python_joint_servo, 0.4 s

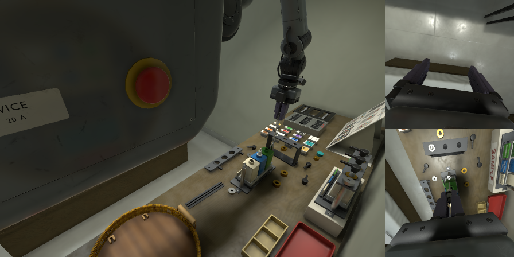R joints -12 127 -85 106 9 20 5, 54 -692 1074, 0 0 -100, -100 -1 0, 12. L joints 26 -10 -30 86 13 -114 20, 505 -1 1054, 0 0 -100, 0 100 0, 94. Torso joints 590. Base. Camera -247 21 1423, 67 -54 -51, -64 -77 -1
right.servo_j([-0.209, 2.218, -1.485, 1.855, 0.151, 0.348, 0.092])
right.gripper.move(0.012)
left.servo_j([0.455, -0.174, -0.531, 1.501, 0.219, -1.988, 0.349])
left.gripper.move(0.094)
torso.move(0.590)
base.move(0.000, 0.000, 0.000)

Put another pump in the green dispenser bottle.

right.servo_j([-0.198, 2.180, -1.455, 1.960, 0.104, 0.209, 0.166])
right.gripper.move(0.000)
left.servo_j([0.455, -0.175, -0.531, 1.500, 0.219, -1.987, 0.349])
